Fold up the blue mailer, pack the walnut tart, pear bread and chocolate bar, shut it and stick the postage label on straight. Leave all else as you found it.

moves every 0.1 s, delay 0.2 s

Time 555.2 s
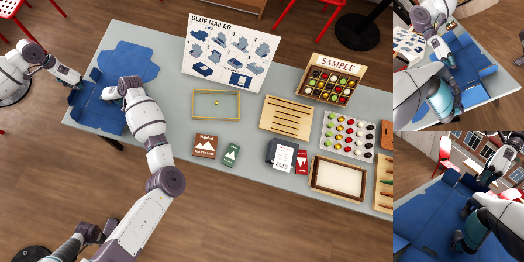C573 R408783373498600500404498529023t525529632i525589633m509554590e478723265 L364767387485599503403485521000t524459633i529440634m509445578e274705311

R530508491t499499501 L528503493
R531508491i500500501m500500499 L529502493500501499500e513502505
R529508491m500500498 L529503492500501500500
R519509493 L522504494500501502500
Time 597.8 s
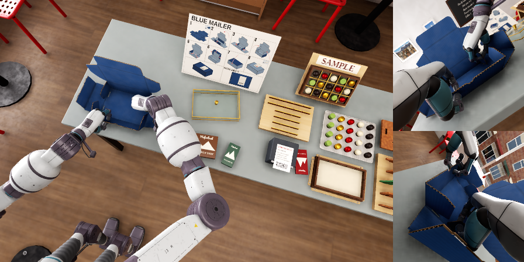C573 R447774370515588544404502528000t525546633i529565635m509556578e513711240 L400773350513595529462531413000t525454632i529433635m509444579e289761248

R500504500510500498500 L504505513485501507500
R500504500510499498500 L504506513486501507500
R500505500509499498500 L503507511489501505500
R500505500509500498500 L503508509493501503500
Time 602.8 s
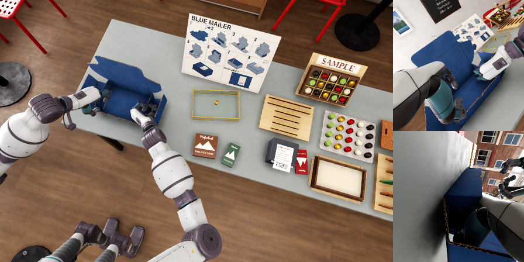C573 R447773370528543586405500530000t525545635i530563634m509556578e507733215 L399744358519598510427521435016t524467633i526417635m509446593e286747278

L471498525504529489500e464476507
L470500527505529489500e478481509
L470502527505528489500e492486512
L470502528504528489500e504490517
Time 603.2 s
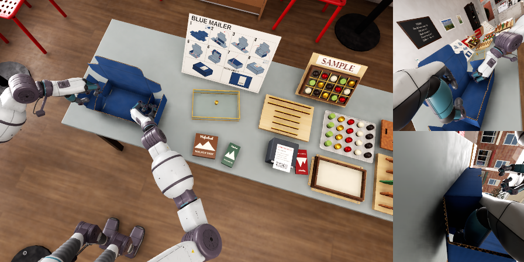C573 R447773370528543586405500530000t525545635i530563634m509556578e508733215 L390743366534594506412534467016t524467633i526417635m509446593e271737282

L471501528504529489500
Rt502517489i500490495 L474502526504527490500
L484501517503517493500
L494501507500507498500
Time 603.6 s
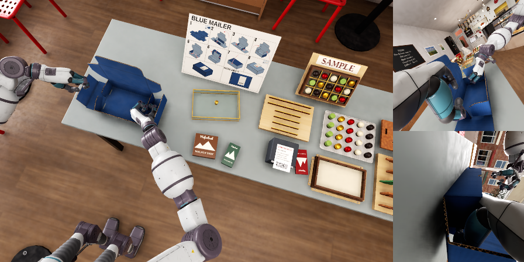C573 R447773370528543586405500530000t525545634i530563634m509556578e508733215 L378743377548588496413548505016t524467633i526417635m509446593e276733290

hold
hold
L500502500500500500500
L502502499500498501500t500501500i500499500
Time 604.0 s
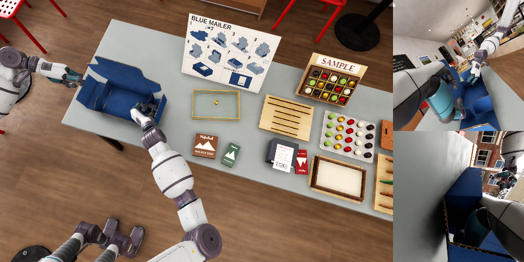C573 R447773370527543586405500530000t524545634i529563634m509556578e508733215 L377743378549587493414550511016t524467633i526417635m509446593e277732293

L511504491498487504500
L521505482496474507500
L526506475496469507500
L526504475497469507500
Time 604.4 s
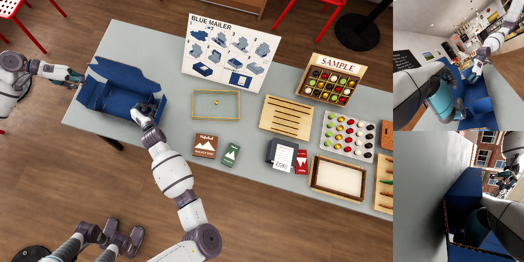C573 R447773370527543586405500530000t524545634i529563634m509556578e508733215 L381745375545589499411545494017t524468633i526416635m509446593e273734287

L525504477497470506500e494513476
L525504478498471506500e509521478
Rt503517489i500491495 L525506478498472506500e524528479
L524509478497471507500e537533479
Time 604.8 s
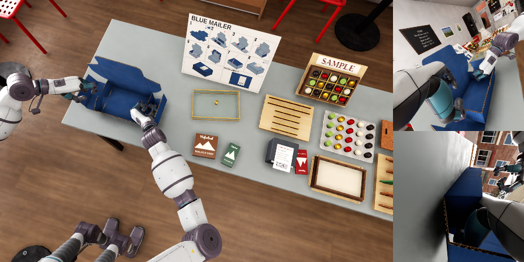C573 R447773370527543586405500530000t524545634i529563634m509556578e508733215 L392747364531594513420533450017t524468633i526416635m509446593e270739277

L522513479497470507500e548536477
Ri496489493 L520520481497468508500
L517527483497470508500
L513531485498479506500
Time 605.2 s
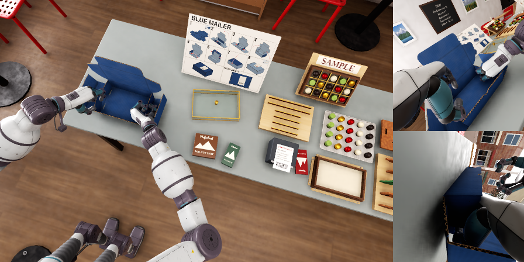C573 R447773370527542586405500530000t525544634i534564635m509556578e507733215 L398752357518597517442524422017t524468633i526416635m509446593e288754268

Rt505517490 L508533489500490504500
L503531496
L501526502
L501524505
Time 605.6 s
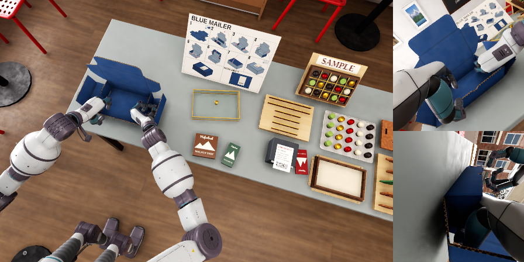C573 R447774370527544586405500530000t524546633i528564635m509556578e508733216 L402764352509598518457520412017t524468633i526416635m509446593e297761259

L502521504
L502513503
hold
hold
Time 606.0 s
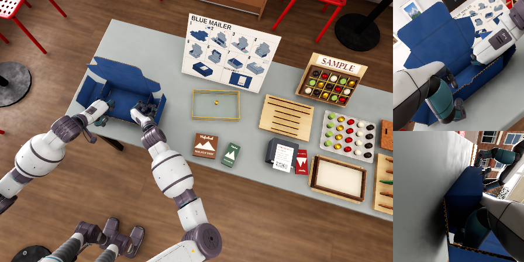C573 R447774370527543586405500530000t524546633i528564635m509556578e508733216 L402772354509598518457520412017t524468633i526416635m509446593e297761256

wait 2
Lt500498500i500502500
Lt500495500i500505500
hold
Li500505500
Li501505500
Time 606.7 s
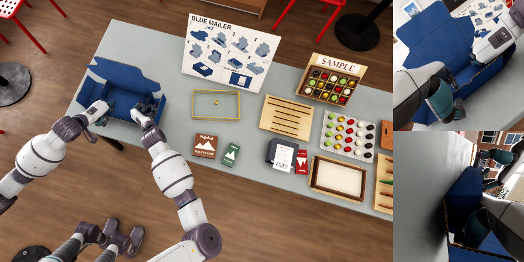C573 R447774370527543586405500530000t524546633i528564635m509556578e508733216 L402772354509598518457520412013t524465633i526419635m509446593e297761256

Lt500499500
Lt500498500i501505500
Lt500497500i500504501
Lt500496500i500504501
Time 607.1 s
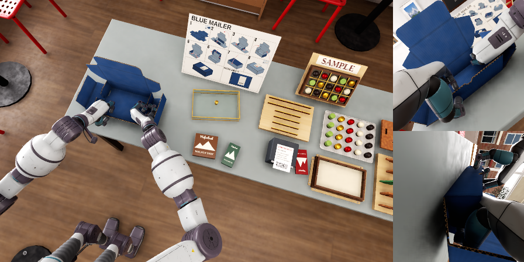C573 R447774370527543586405500530000t524546633i528564635m509556578e508733216 L402772354509598518457520412007t524463633i527424635m509446593e297761256

Lt500496500i500505500
Lt500501500i501506500
Li501506500
Lt500498499i500501499
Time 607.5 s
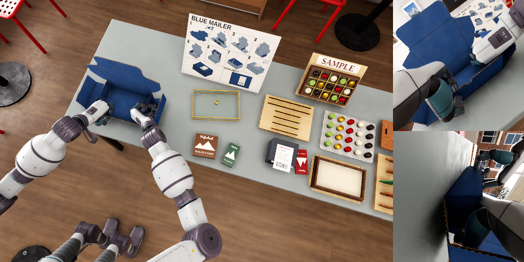C573 R447774370527543586405500530000t524546633i528564635m509556578e508733216 L402772354509598518457520412001t524459634i527430636m509446593e297761256

Lt501491497i501505497m500500497
Lt501485494i502510493m500501496
Lt502483493i503513493
Lm500500496
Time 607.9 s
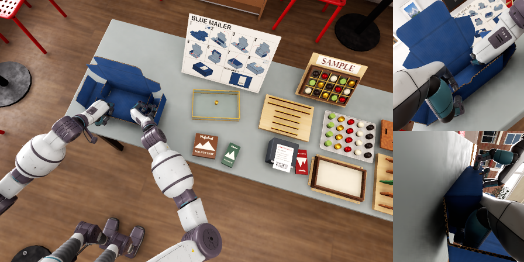C573 R447774370528543586405500530000t524546633i528564635m509556578e508733216 L402773354509598518457520412000t524456632i528436634m509446591e297761256

Lm500500496
Lt502485493
Lm500500496
hold
L500501501499500501500
R500504500499499500500 L501502502497500501500m500500496
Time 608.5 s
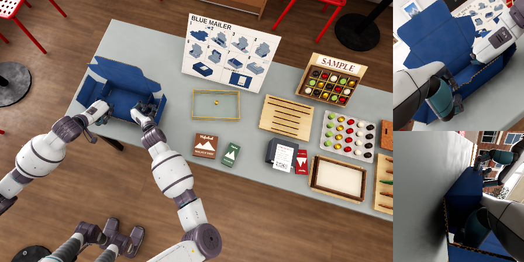C573 R447773370528543586405500531000t524546633i528564635m509556578e508733215 L402773354509598518457520412000t524456633i528436634m509444586e297761256

R501504500497499501500 L502504505495500502500
R501504500498500501500 L502505507493500503500
R500504500499500501500 L503506508492500504500m500500497
L503507508493500504500
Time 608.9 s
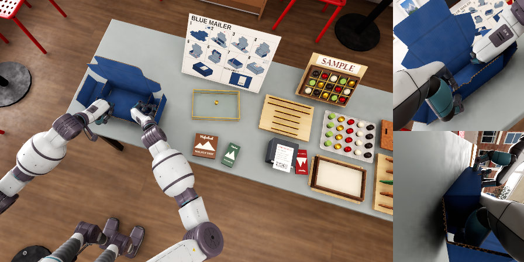C573 R447774370527546584405500531000t524546633i528564635m509556578e509731217 L402773355507599513457514411000t524456633i528436634m509443583e300760260

R499504500501499499500 L503508509
R499504500503499498500 L503508508498500501500m500501498
R499504500506499498500 L502508505
R498504500508499498500 L502508504499500501500
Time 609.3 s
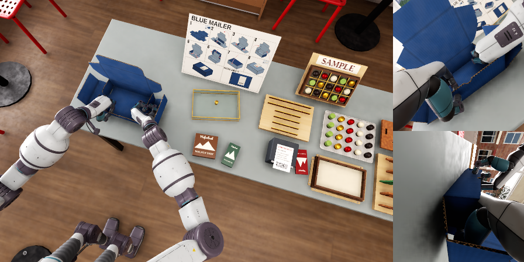C573 R447773370527544585405500530000t525546633i528565636m509556578e509731217 L403773357503600507457507410000t524456632i528437633m509443580e303759265

R498505499509499497500
R499506499510499496500
R499507499510499496500t501516492i503486491
R499508500509499497500
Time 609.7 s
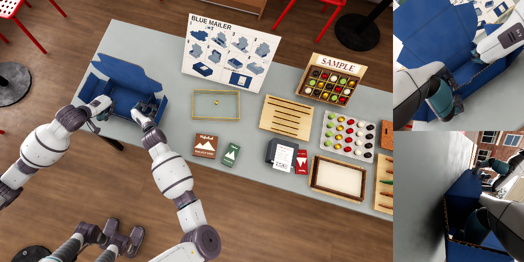C573 R447772370528539588405500530000t525546633i528565636m509556578e507734214 L403773358503600507456507410000t524456632i528437633m509444579e304759265

R499509500
hold
hold
R499510501502499500500
R499510501496499502500
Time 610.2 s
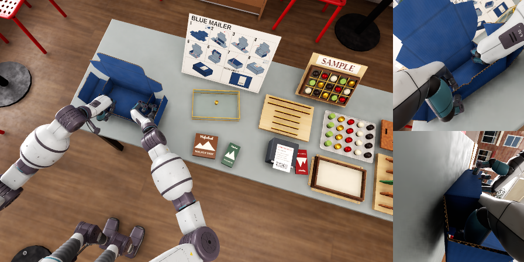C573 R447772370529537588405500531000t525545634i528564636m509556578e506735213 L403773358503600507456508410000t524456632i528437633m509444579e303759265

R499507502493499503500 L502508505
R498505500491499503500 L502508506
R498504500494499502500 L503509506
L503509507
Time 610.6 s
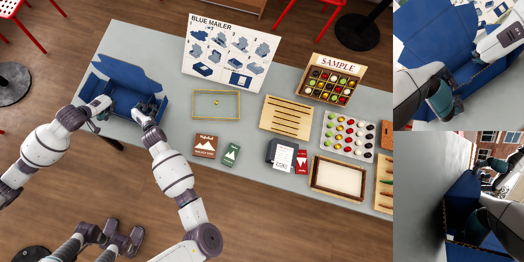C573 R448774370527548583405499531000t523545634i528564636m509556578e510729218 L403773358503600507456507410000t524456632i528437633m509443579e304759266

L503510507
L503511507
hold
hold
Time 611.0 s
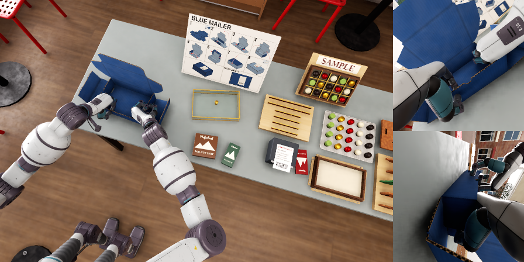C573 R448774370526551582405499531000t523545634i528565636m509556578e511728219 L404773360503600506456507410000t524457632i528438633m509443579e305758267

hold
R497504500504498498500
R497504500509498497500
R497504499510499496500
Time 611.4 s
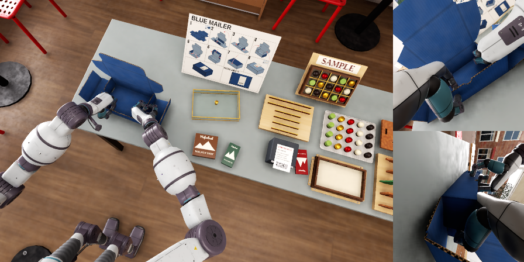C573 R448773370527549583405499531000t524545634i528565636m509556578e511729219 L404773360503600506456507410000t524457632i529438633m509443578e305758267

R496505499509499496500
R496505499509499496500
R497506499510499496500
R497507499509499496500
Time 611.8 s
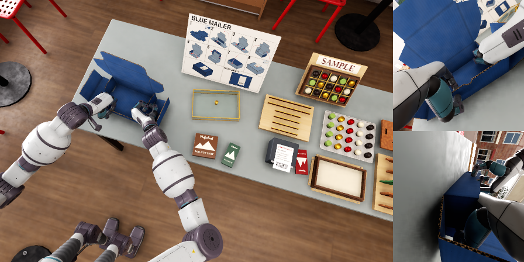C573 R448772371528541587405499531000t525545634i528564636m509556578e508733215 L404773360503600507456508410000t524457632i529438633m509443578e305759267

hold
hold
hold
Lt501492497i501504498
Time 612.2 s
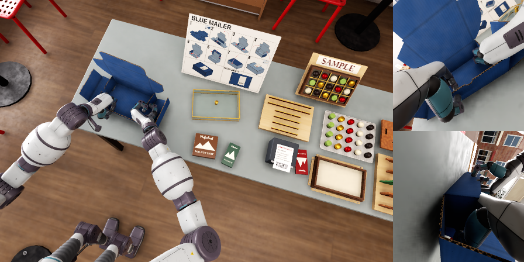C573 R448772370528538588405500531000t525545634i528565636m509556578e507734214 L404773360503600507456508410000t524457632i529438632m509444579e305759267

Lt500500501i500501500
Lt500501500i500499500
hold
Lt501499499i500497500m500500501
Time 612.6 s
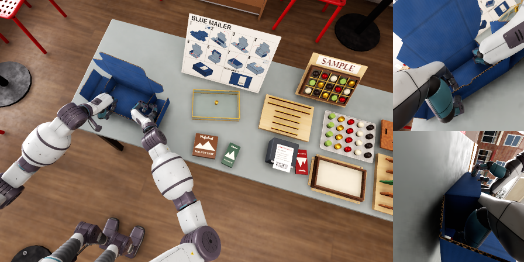C573 R447772370529538588405500531000t525545634i528565636m509556578e507735214 L404775361503600507456507410000t524461633i529438632m509443578e305759267

Lt501499499
Lt501502499i499494500m500501501
Lt500507502i498487502m500502505
Lt500510501i497483503m500501508
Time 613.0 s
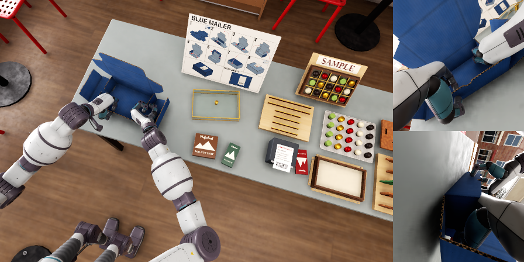C573 R447772370529538588405500531000t525545634i528564636m509556578e506735213 L404775361503600506456507410004t524463633i528433632m509444579e305759267

Lt500510501i498486502m500500508
Lt500508500m500500507
Lt500504499m500501506
Li500499501
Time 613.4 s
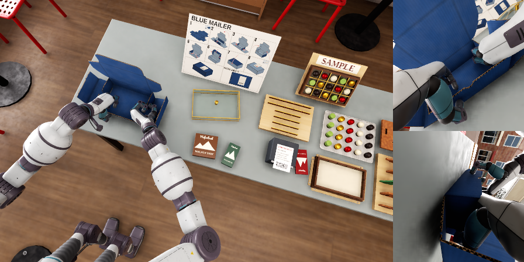C573 R447772370528538588405500530000t525545634i528564636m509556578e507735214 L404775361503600506456507410024t525475634i526417635m509445589e305759267

Lt499499499
L500495500t499497498m500500501
L500483499t499496498
L499473498t500496498e498495510
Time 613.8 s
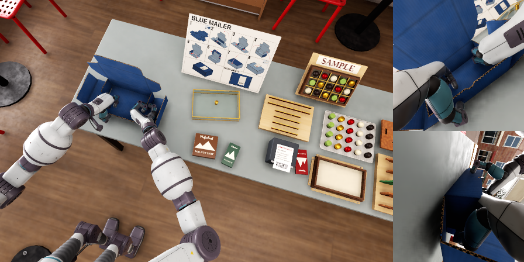C573 R447772370528538588405500530000t525545634i528564636m509556578e507735214 L404775361503600506456507410024t524476633i526417636m509446592e305759267

L499469498t499495498
L498472502501507501500
L496477511504520502500t499496499
R499506500 L494482518506530503500
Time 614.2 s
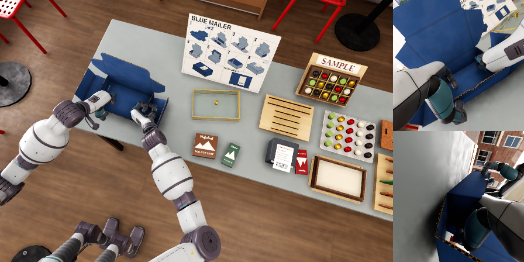C573 R447772370528537588405500530000t525545635i528564636m509556578e506735213 L404763360502600507453508412020t524472632i526417636m509446593e304756271

L492486522506533503500t499498501
L492489523506533503500
L492492524506534503500
L492494525506534503500t497499500
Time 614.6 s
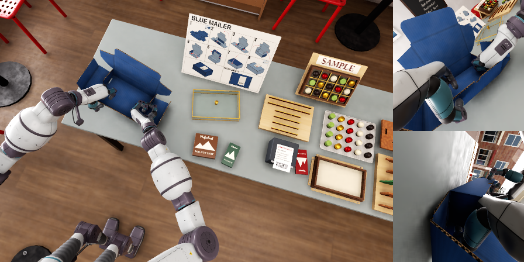C573 R447772371530537588405500532000t527543635i528565637m509556578e504737213 L402757367502599516420511441019t526471633i526417636m509446593e292746283

Rt499519489i504485489 L492497527506534503500
L492501526506534502500
L492503526507533502500t496499499
L493506526507533503500t495499499m500500501
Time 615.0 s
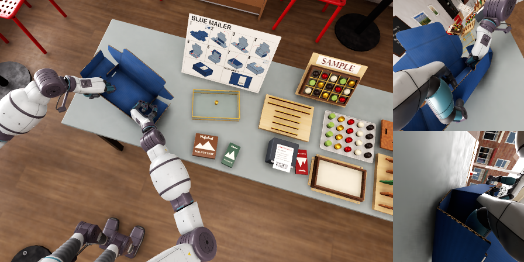C573 R448772371532537587406500534000t528542635i527565637m509556578e503738212 L399756378508596526401510493019t526471634i526417636m509445592e285733295

L495508525506534503500
L497512523505529503500t495499499m500500502
L500516519503520502500
Rt498519490i504484488 L501515513501511501500
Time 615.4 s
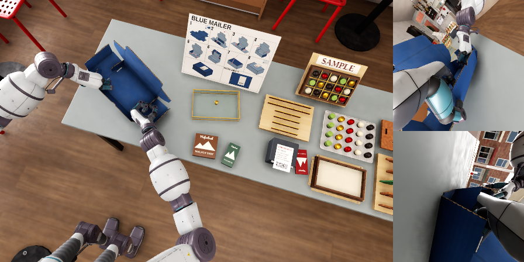C573 R448774371531535588405501533000t527543635i527566637m509556578e503739211 L397759388515594530406504535020t522471634i526417636m509445593e288725304

Lm500500499
Lm500500499
Lt500498498
hold
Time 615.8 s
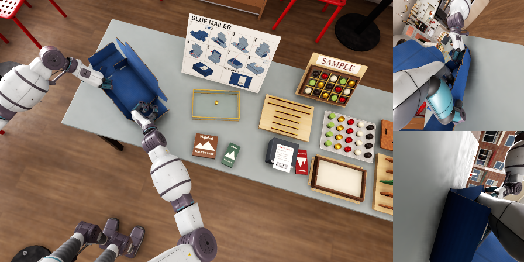C573 R448774371530534589405500531000t527543634i527566637m509556578e504738211 L397762391517594529409504541020t522472634i526417636m509445593e292724307

hold
R496501499495501502500 L503491499t500498499
R496501500490503504500 L503481499
R496500500488504506500 L502474500
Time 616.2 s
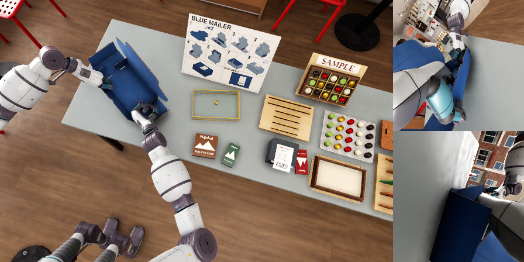C573 R448774370531538587406500533000t527543634i527566637m509556578e504738212 L397759390517594529409503541020t523471633i526417636m509445593e292724307

R497501500488504506500 L501476500t500498499
R498501500487505506500t498518491i504484488 L501475500500501500500
R499501500487505505500 L502476502501501500500
R499502500487505505500 L504487509503503499500
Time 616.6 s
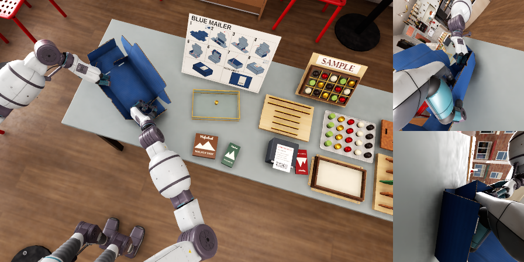C573 R447774370533554577409497540000t527544634i527566637m509556578e504736216 L397749391517594530409503541019t524470633i526417636m509445593e291721309

R499502500487505505500 L507500517506506497500
R500503501486505505500 L508507522508507497500t500500501
R501502502487505505500t501514494 L507508523509507497500
R502502501487506505500 L507507523509507497500
